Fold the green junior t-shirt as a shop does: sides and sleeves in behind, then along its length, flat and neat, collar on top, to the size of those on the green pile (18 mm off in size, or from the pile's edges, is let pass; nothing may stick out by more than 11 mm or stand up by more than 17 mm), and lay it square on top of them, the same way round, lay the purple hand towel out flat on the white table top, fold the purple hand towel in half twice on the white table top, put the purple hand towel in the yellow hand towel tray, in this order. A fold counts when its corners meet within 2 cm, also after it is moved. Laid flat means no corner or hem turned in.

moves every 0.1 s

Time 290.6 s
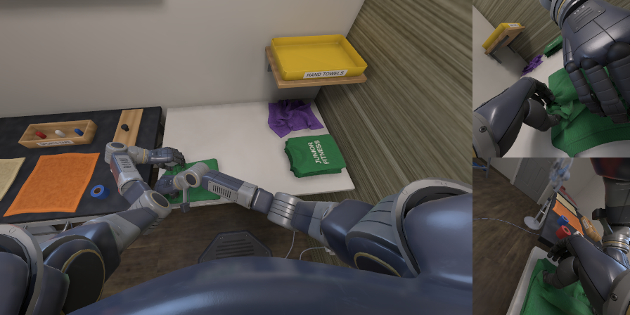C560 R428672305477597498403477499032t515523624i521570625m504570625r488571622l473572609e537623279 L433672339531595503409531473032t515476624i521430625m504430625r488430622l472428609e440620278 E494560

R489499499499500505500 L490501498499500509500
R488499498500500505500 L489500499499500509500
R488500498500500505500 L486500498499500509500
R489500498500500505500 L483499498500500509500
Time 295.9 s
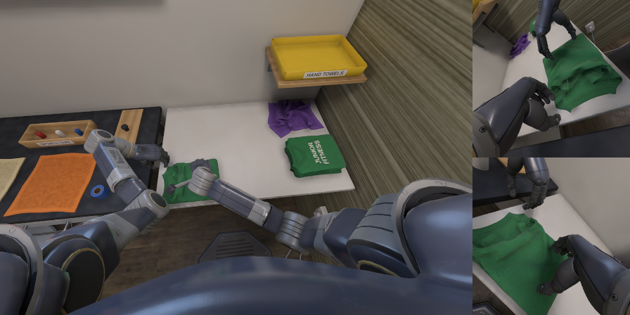C560 R462666324500600500464500593082t515498624i521596625m504596625r487597621l473594607e542628266 L415666338500600500404501473032t515476624i521430625m504430625r488430622l472428609e438620279 E494560

R504500500500501500500 L502498493500500502500t500509500i500492500m500492500r500491500l500491500
R508501501 L503496487499501504500t500514500i500486500m500486500r500487500l501488501
R511503501500501500500 L505496482499502506500r500487500
R511503502500502500500 L506496481499502506500
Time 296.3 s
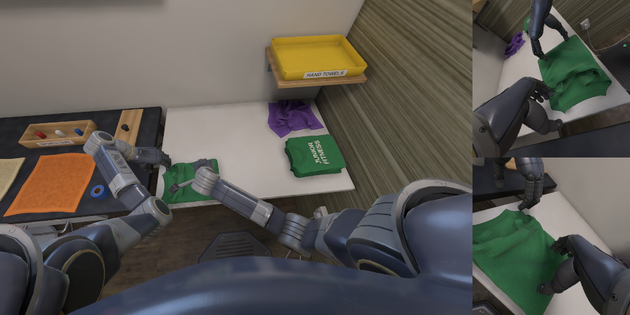C560 R465667325500600500466501594082t515498624i521596625m504596625r487597621l473594607e544628264 L416665333494600499404494474057t515489624i521417625m504417625r488417622l473416610e440622274 E494560

R511504502 L507496480499502507500l500497499
R510506502500502500500 L507497481499502507500
R507507501500502500500 L508498482499502507500
R505508500500502500500 L508499483499502508500
